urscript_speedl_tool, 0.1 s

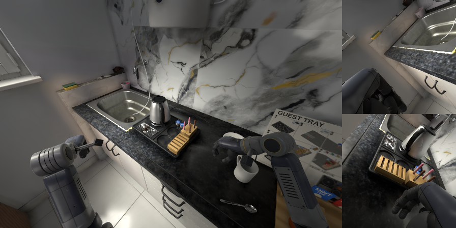R 226 491 323, -8 100 2, -61 -6 79, 25, tips 15 26 124, 24 67 125, 6 67 125, -10 40 66, -21 39 59. L -383 467 334, -12 97 22, 48 25 -84, 0, tips 21 -44 80, 17 -48 125, 6 -44 74, -10 -40 66, -22 -39 60. Base. Camera 1474, 0 61 80, 100 0 0

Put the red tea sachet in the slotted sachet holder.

speedl(in_tool([-0.144, -0.188, -0.025, -0.01, 0.05, 0.62]), a=5) # right
rq_move(183) # right
set_thumb([0.000, 0.000, 0.000]) # right
set_index([0.000, 0.000, 0.000]) # right
set_middle([0.000, 0.000, 0.000]) # right
set_ring([0.000, 0.000, 0.000]) # right
set_little([0.000, 0.000, 0.000]) # right
speedl(in_tool([0.000, 0.000, 0.000, 0.00, 0.00, 0.00]), a=5) # left
rq_move(255) # left
set_thumb([0.000, 0.000, 0.000]) # left
set_index([0.000, 0.000, 0.000]) # left
set_middle([0.000, 0.000, 0.000]) # left
set_ring([0.000, 0.000, 0.000]) # left
set_little([0.000, 0.000, 0.000]) # left
set_base([0.000, 0.000, 0.00])
